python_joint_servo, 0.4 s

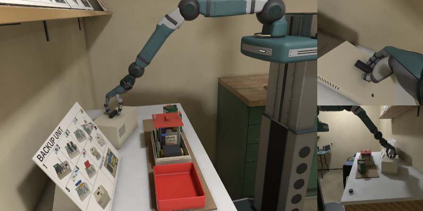R joints 17 79 63 -1 16, 747 -184 133, 9 15 -98, 87 -50 1, 31, tips 15 24 125, 21 70 126, 4 70 125. Torso joints 952. Camera 785 1007 587, -20 -92 -35, -97 23 -5
arm.servo_j([0.295, 1.386, 1.094, -0.010, 0.284])
arm.gripper.move(0.031)
arm.move_thumb(0.015, 0.024, 0.125)
arm.move_index(0.021, 0.070, 0.126)
arm.move_middle(0.004, 0.070, 0.125)
torso.move(0.952)

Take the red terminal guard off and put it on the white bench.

arm.servo_j([0.283, 1.245, 1.261, -0.029, 0.275])
arm.gripper.move(0.025)
arm.move_thumb(0.015, 0.026, 0.125)
arm.move_index(0.021, 0.067, 0.126)
arm.move_middle(0.004, 0.068, 0.125)
